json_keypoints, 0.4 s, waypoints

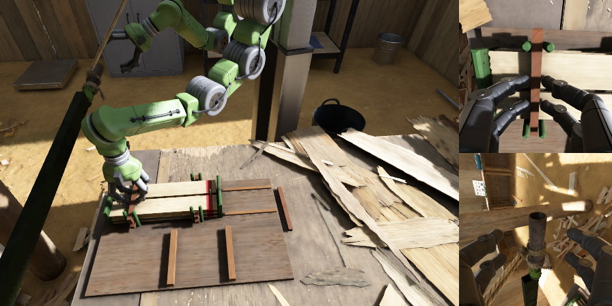R 519 -15 1008, 87 4 -50, -50 -2 -87, 81, tips 18 -49 147, 18 48 146, -18 49 146, -18 -49 147. L 530 435 796, -1 0 -100, -98 21 1, 13, tips 18 15 146, 18 -15 146, -18 -15 146, -18 14 146. Base. Camera 413 994 1438, -21 -69 -69, -95 30 0
{"right": {"points": [414.5, -19.2, 1068.1, 543.6, -13.9, 1052.3, 493.5, -15.9, 964.7], "thumb": [18.4, -48.6, 146.9], "index": [18.4, 48.3, 146.5], "middle": [-18.4, 48.7, 146.4], "ring": [-18.4, -48.5, 146.5]}, "left": {"points": [531.1, 435.6, 915.6, 513.7, 438.7, 795.7, 546.3, 431.6, 795.5], "thumb": [18.4, 14.7, 146.3], "index": [18.4, -14.6, 146.2], "middle": [-18.4, -14.9, 145.8], "ring": [-18.4, 14.4, 145.8]}, "base": [0.0, 0.0, 0.000]}

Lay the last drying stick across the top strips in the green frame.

{"right": {"points": [414.9, -17.8, 1068.7, 544.0, -13.8, 1052.0, 492.9, -16.0, 964.4], "thumb": [18.4, -47.9, 147.0], "index": [18.4, 48.7, 146.5], "middle": [-18.4, 48.8, 146.4], "ring": [-18.4, -48.6, 146.4]}, "left": {"points": [527.6, 435.8, 939.5, 509.4, 440.0, 819.5, 545.3, 431.8, 819.4], "thumb": [18.4, 16.1, 146.2], "index": [18.4, -16.0, 146.2], "middle": [-18.4, -15.9, 145.8], "ring": [-18.4, 16.4, 145.8]}, "base": [-0.6, -0.3, 0.001]}
